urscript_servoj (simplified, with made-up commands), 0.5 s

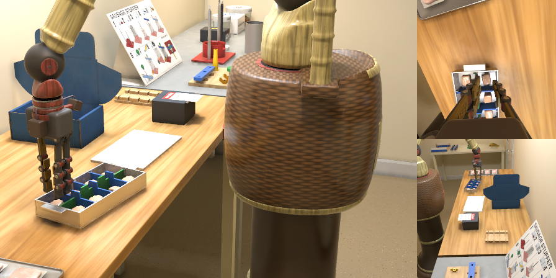R joints -34 37 34 77 0 31 -34, 545 341 73, 0 0 -100, 93 -38 0, 31. Torso joints 409. Camera 51 1584 673, 11 -93 -35, -99 -13 1
servoj([-0.5853, 0.6533, 0.6011, 1.3448, -0.0061, 0.5384, -0.5940])
rq_move(196)
set_torso([0.409])

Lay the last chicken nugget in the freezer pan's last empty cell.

servoj([-0.5854, 0.6031, 0.5866, 1.3695, -0.0050, 0.5831, -0.5946])
